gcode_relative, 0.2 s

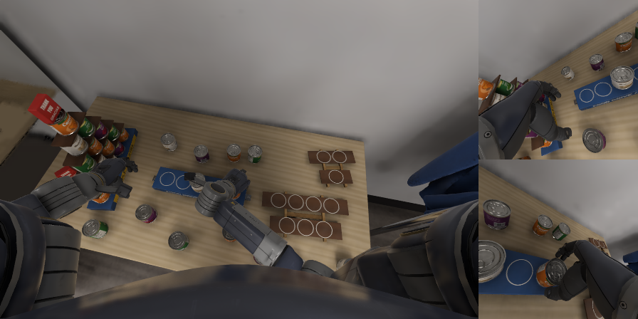R 352 24 85, 0 0 -100, 85 -53 0, 69, tips 15 4 125, 24 88 126, 6 88 125, -10 40 59, -22 41 54. L 331 339 196, 0 0 -100, -100 -1 0, 68, tips 15 -5 124, 24 -88 125, 7 -89 125, -10 -40 66, -22 -39 59. Base. Head 0 63. Camera 95 2 812, 45 0 -89, 0 -100 0

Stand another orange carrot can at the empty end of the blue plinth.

T1 G91 G1 X-5.4 Y-1.7 Z30.4 A0.0 B0.0 C-1.0 S69.8
T1 M100 (thumb) 0.0 1.0 0.1
T1 M100 (little) 0.2 -0.8 2.5
T2 G91 G1 X-0.4 Y0.0 Z0.0 A0.0 B0.0 C0.0 S68.6
